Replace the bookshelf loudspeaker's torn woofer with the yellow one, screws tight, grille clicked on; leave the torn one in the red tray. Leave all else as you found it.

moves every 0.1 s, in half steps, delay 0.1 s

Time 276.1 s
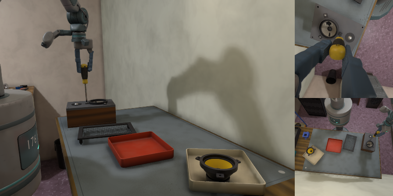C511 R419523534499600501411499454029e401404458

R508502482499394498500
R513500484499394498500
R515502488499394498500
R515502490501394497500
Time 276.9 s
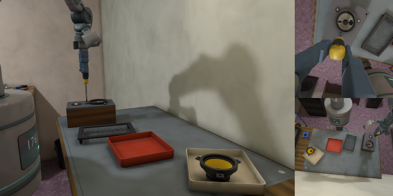C511 R425523531499600500550500413029e403403457

R511500506501402497500
R507492502501440497500
R502484495501486497500
R494484490501546497500
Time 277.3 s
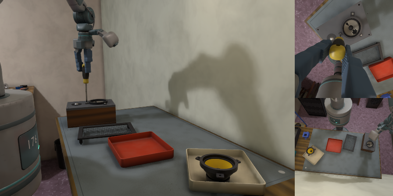C511 R427522532500600500588500453029e404404457

R485492489500592500500
R479498491500610500500
R478498494498614501500
R480498497498614501500
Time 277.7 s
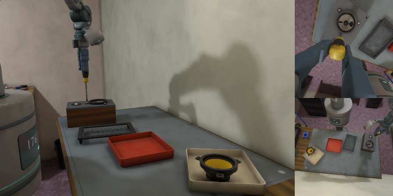C511 R424521530501600500540500408029e402402455

R479498502498614501500
R481498506500614500500
R482498509501616502500
R485498512501616502500
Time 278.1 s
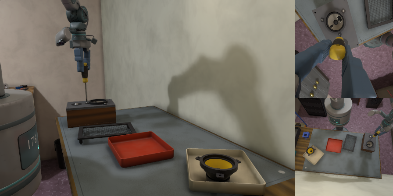C511 R420521531501600500455500411029e400402456

R489498515500614500500
R494496517500614500500
R498496518500614500500
R502498516500616500500
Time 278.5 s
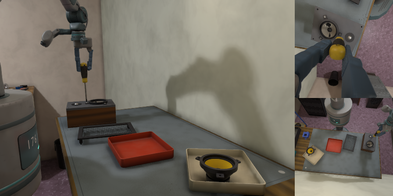C511 R418521535500600499405500467029e400404458

R506498515502616499500
R510496513502614499500
R513496510502614499500
R516498507500616500500
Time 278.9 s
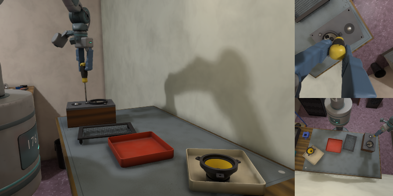C511 R420521539499600500421500561029e401406461

R519498503499616498500
R519498499499614498500
R517496493501614497500
R515496490501614497500
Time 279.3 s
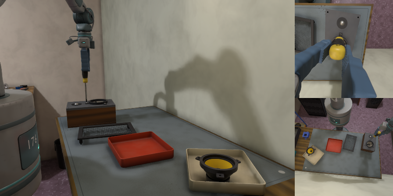C511 R425522540499600500497500600029e403408462

R515498488499606498500
R507504491499558498500
R500508496499510498500
R496506500499494498500
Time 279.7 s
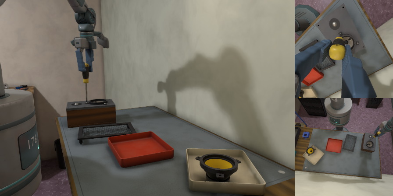C511 R427522538500600500553500585029e404407461

hold
R499502496
hold
R499502496502490499500
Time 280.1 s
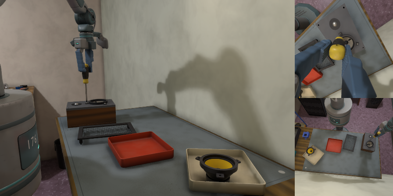C511 R427523538500600500551500586029e404408462

R492502501502450499500
R486502503500410500500
R482502503500390500500
R480502499500384500500
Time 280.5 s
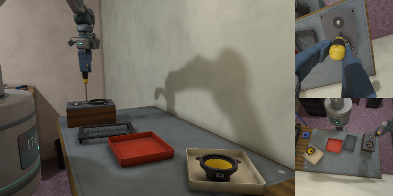C511 R425523540500600500508500600029e404408462

R479502495500384500500
R479502491500384500500
R482502488498384501500
R485502484498384501500
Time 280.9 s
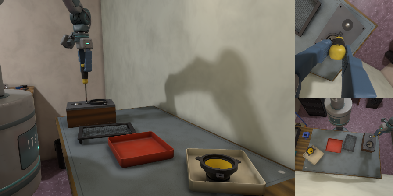C511 R422523539500600501436499577029e402407461

R488502481497386499500
R492502480497386499500
R496502480497384497500
R500502478499384496500
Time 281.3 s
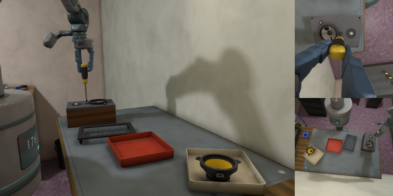C511 R419523536499600501400499491029e401405459

R503502480499384496500
R507502480499384496500
R510500483500386496500
R514500486501386497500
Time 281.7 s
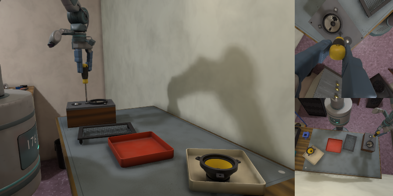C511 R419523533499600500434499424029e401404458

R515500490501384497500
R516500491500384496500
R516500496503384497500
R515500500503386497500
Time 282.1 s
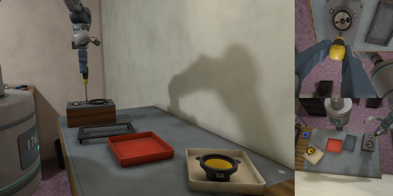C511 R423523531499600500526500403029e402403457

R515500505501386497500
R513500506501392497500
R508500503502432499500
R502500499502476499500
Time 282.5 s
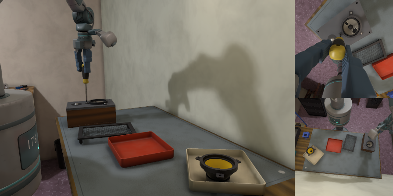C511 R426523532500600499584500446029e404404458

hold
hold
R500490496
R502482495502508499500
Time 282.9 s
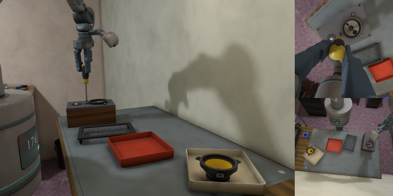C511 R427523532500600500589500454029e404404458

R496486489501548497500
R486494486500592500500
R478498489498612501500
R478498494498614501500
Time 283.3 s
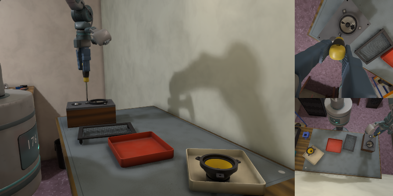C511 R426521531500600501567500426029e403402455

R478498498498614501500
R478496500499616503500
R481496506499616503500
R482498509500614500500
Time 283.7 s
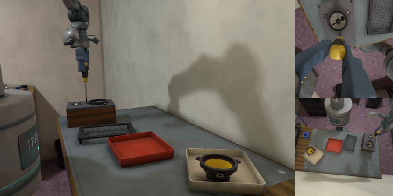C511 R421521530500600500474500403029e401402455

R484498513500614500500
R487498516500614500500
R494498517501614502500
R498498518500616500500
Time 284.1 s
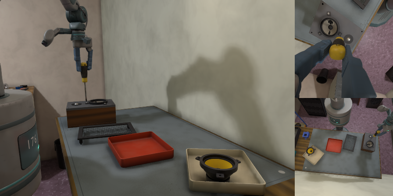C511 R418521534500600499410500457029e400403457

R502496516500616500500
R504496516502614499500
R510496513502614499500
R513498512500616500500
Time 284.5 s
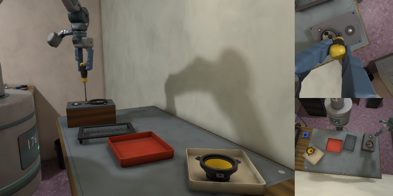C511 R419521538500600500410500543029e400406460

R516498509500616500500
R517498506499614498500
R519496499499614498500
R519496494501614497500
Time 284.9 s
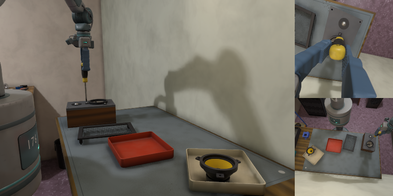C511 R423521540499600499475500597029e402408462

R517496489501616497500
R515498488500606500500
R508504493500558500500
R500510496499510498500
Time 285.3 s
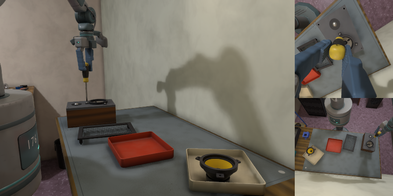C511 R427521539499600501552500585029e404407461

R495506498499494498500
hold
hold
R497506493500506500500
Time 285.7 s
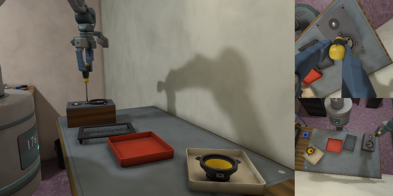C511 R427522539500600500551500586029e404408461

R495504487500512500500
R496496489
R495488493498502501500
R497484497
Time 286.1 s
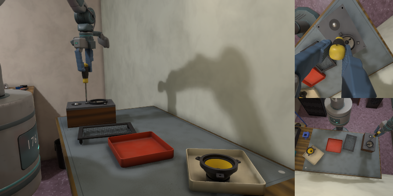C511 R427522538500600500556500583029e404407461

R499490496
R499494496500502500500
hold
hold
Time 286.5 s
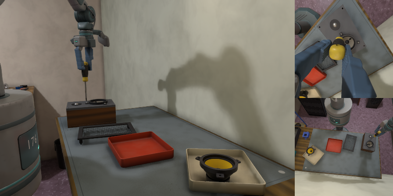C511 R427520538499600500557500582029e404406460

R499486498
R499476496500504500500
R502476488500530500500
R505486481500558500500
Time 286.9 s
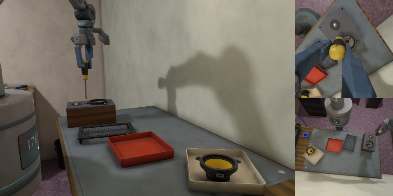C511 R427517537499600500561500580029e404405459

R509494473499570498500
R507500469499572498500
R503504471499570498500
R503506475498566501500
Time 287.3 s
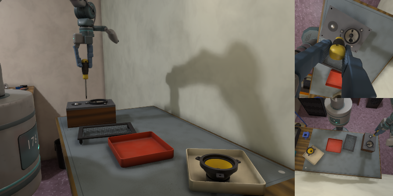C511 R429517533500600500590500544029e404403455

R500504485498542501500
hold
hold
hold
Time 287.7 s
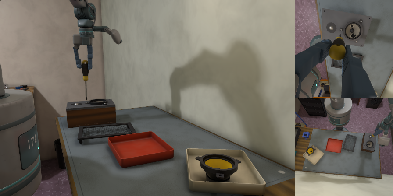C511 R429518530500600500599500513029e404402454

R496500501
R497504508
R494506513
R493506516502500499500
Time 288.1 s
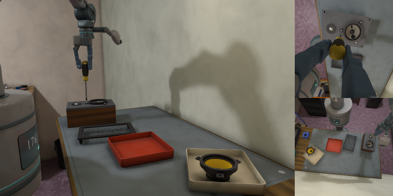C511 R429519531500600500599500514029e404403455

R493504514
R495502509
R497500503
hold
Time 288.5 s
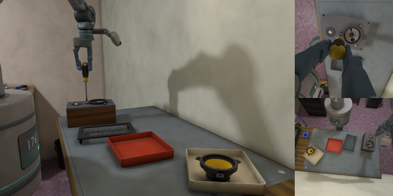C511 R428521534500600500599500514029e404405458

hold
R497500499
R496502500
R497502499
R499502496
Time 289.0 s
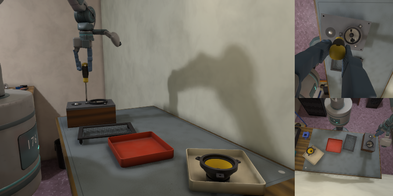C511 R428522535500600500599500514029e404405459

R499504496
R497506497
hold
hold
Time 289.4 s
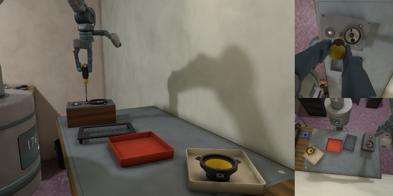C511 R428522535500600500599500514029e404405459

R496504506501452502500
R494504513501404502500
R491504514503386501500
R487504511503386501500
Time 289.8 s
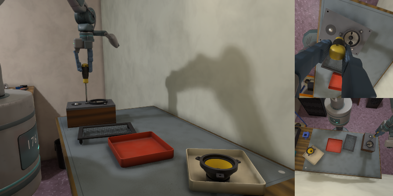C511 R428522536500600499588500547029e404407460

R484504509503386501500
R483502507501386502500
R482502503501384502500
R480500499501384502500
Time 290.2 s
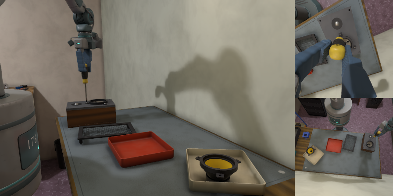C511 R425523539500600500521500598029e403407462

R481500495501386502500
R482500492501386502500
R482500488501386502500
R485500484500384500500
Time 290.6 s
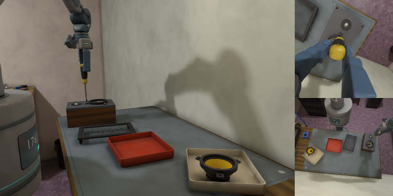C511 R422523539500600500447500585029e401407461

R487500484500384500500
R491500482500386500500
R494500481500386500500
R499500481500384500500
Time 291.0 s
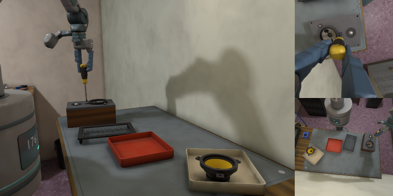C511 R419522537500600501401500514029e400405459

R503500481499384498500
R505500481499386498500
R510500483499386498500
R514500486499386498500
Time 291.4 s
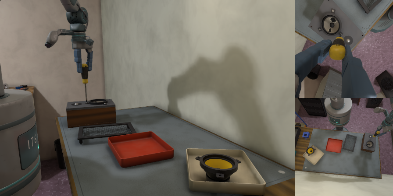C511 R419522533499600501433500425029e401403457

R515500490499386498500
R516500491501384497500
R516500496503384497500
R515500500503386497500
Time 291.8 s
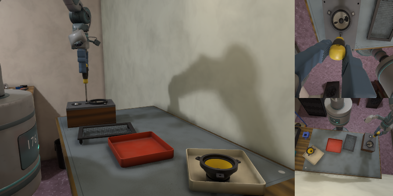C511 R423522531499600500514500401029e402403456

R516500507501386497500
R514500507502394499500
R509500505504434499500
R502500499504476499500
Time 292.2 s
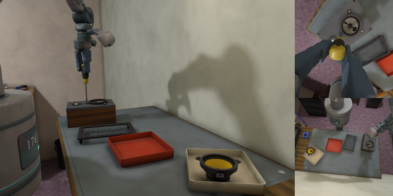C511 R426522532499600499584500445029e404404458

hold
hold
R497490499
R497482497500508500500
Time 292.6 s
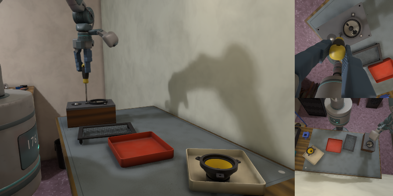C511 R427522532500600500589500454029e404404457

R493484492500550500500
R487494488500592500500
R483498490500610500500
R482498492498614501500
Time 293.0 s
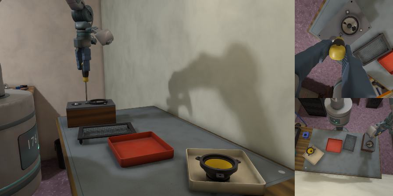C511 R425521531500600500567500425029e403403456

R481498497498614501500
R481498501498614501500
R481498506501614502500
R483498507501616502500
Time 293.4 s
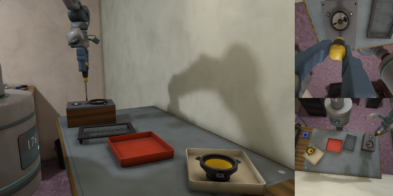C511 R422521531500600500486500401029e401402456

R487496510500616500500
R490496513500614500500
R493498516501614502500
R497498514501616502500
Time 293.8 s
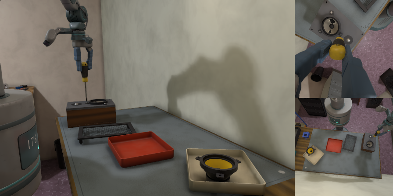C511 R419521534500600500415500448029e400403457

R501496514500616500500
R505496513500614500500
R507498512502614499500
R511498511502614499500
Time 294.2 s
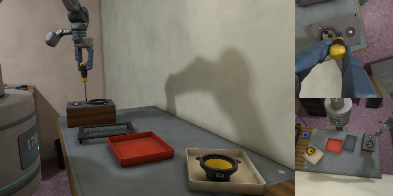C511 R419521537499600500405500533029e401405460

R513498506500614500500
R516498502500616500500
R516496498500616500500
R515496494499614498500
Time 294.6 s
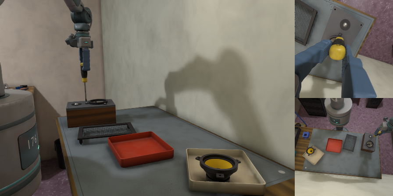C511 R422521540499600500465500594029e402407461

R514496492499614498500
R513498490499606498500
R505504491499560498500
R499508496499510498500
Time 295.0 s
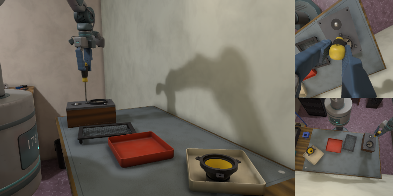C511 R426521539499600500547500588029e404407461

R497506499
R497500499500496500500
hold
hold
